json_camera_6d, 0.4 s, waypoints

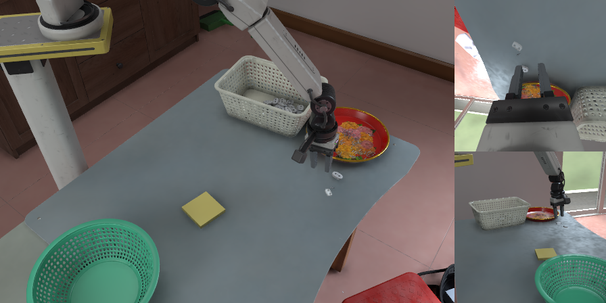R 230 32 1046, 12 77 63, -84 -26 48, 25. Camera 832, -3 -71 -70
{"arm": {"position": [0.230, 0.032, 1.046], "rotation": [-0.531, 0.584, -0.614, -0.839, -0.263, 0.476], "gripper": 0.025}}

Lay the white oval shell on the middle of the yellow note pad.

{"arm": {"position": [0.251, 0.023, 1.062], "rotation": [0.127, 0.488, -0.864, -0.970, 0.241, -0.006], "gripper": 0.025}}
